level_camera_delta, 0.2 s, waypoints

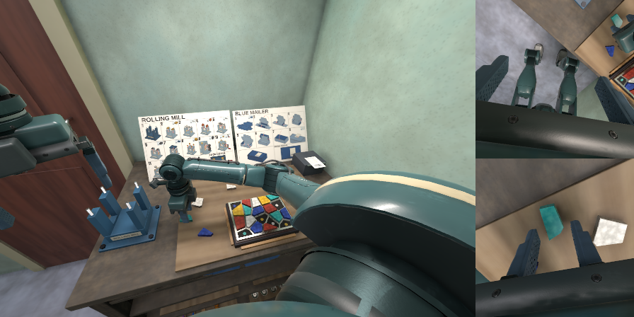R -180 485 351, 0 100 0, -5 0 100, 40. L -286 198 174, 0 100 0, 75 0 66, 110. Base. Head -41 35. Camera 534, 0 57 82, 100 0 0

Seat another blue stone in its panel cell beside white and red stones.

R500503501500500501500 L500500500 B500500500
